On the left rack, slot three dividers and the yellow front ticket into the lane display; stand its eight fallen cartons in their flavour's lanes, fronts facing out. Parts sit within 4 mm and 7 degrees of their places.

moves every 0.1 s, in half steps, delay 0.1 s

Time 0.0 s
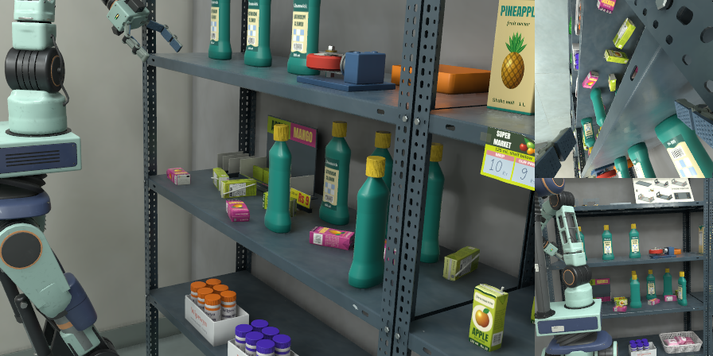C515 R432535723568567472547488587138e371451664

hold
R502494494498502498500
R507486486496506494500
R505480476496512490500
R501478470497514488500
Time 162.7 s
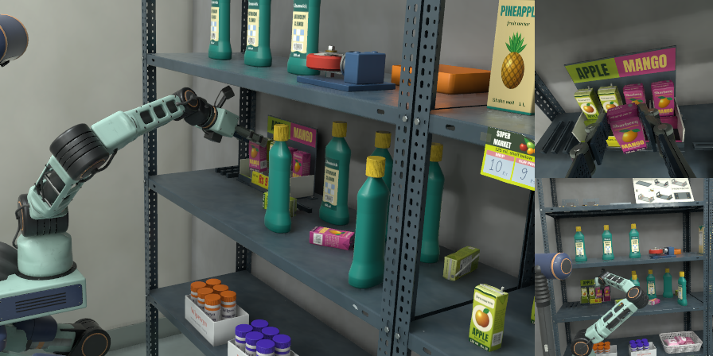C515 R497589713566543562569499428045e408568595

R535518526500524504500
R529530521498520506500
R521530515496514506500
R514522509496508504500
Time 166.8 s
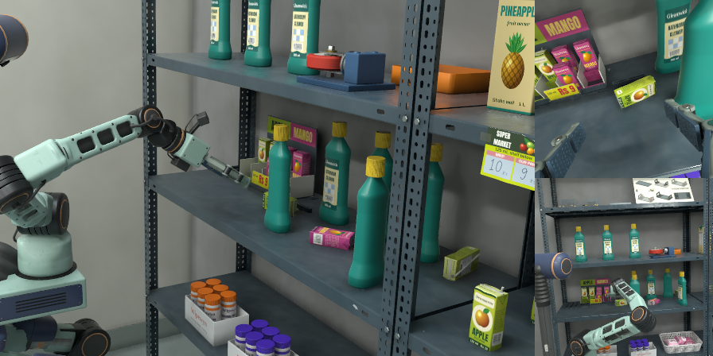C515 R482606660569557545554499416115e374591567

hold
R500502494500502502500
hold
R500500500
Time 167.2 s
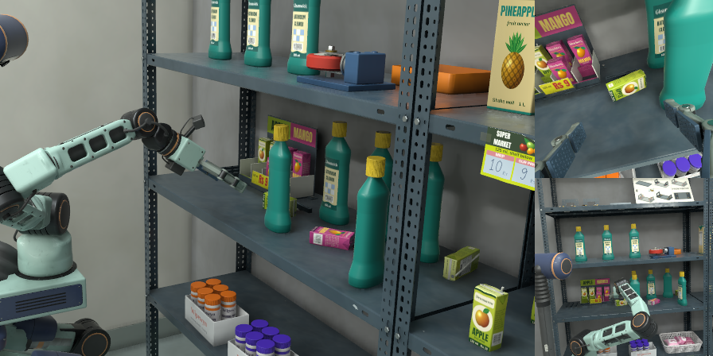C515 R482606657569557544554500416115e373593567

hold
B498497500
B495491500
B491484500
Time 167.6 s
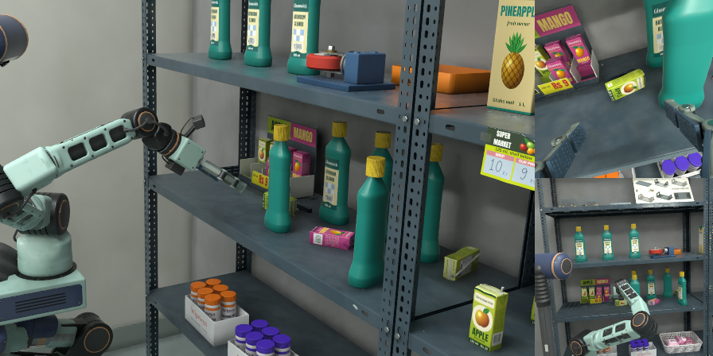C515 R481606655569558544554500416115e373592565

B487478500
B484473500
B482469500
B480467501
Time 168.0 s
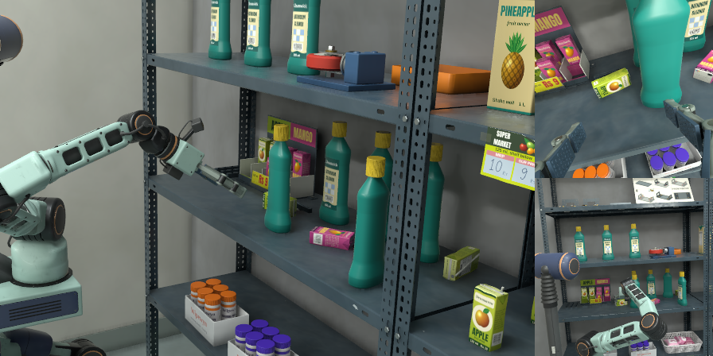C515 R482606640569557544554500416115e373592552

B480466501
B480466500
B481467500
B482470500
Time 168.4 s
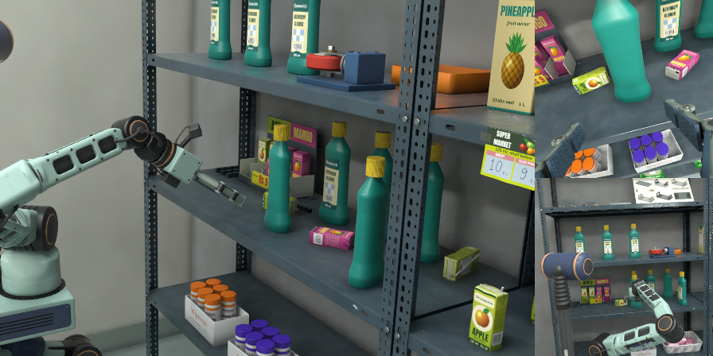C515 R482606625569557544554500416115e374592535

B484473500
B487478500
B491484500
B495491500
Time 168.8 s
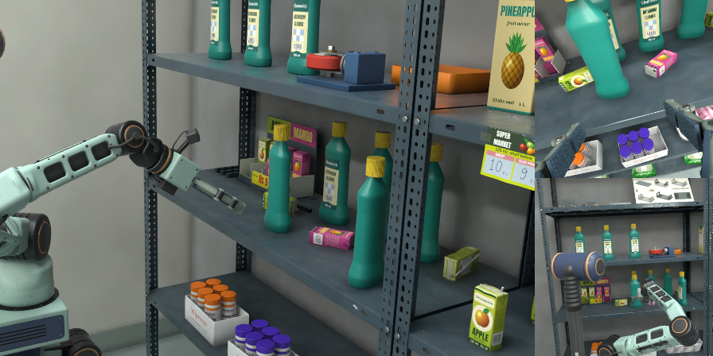C515 R483606613569557544554500416115e374593523

hold
hold
R502500500
R518502501500496500500
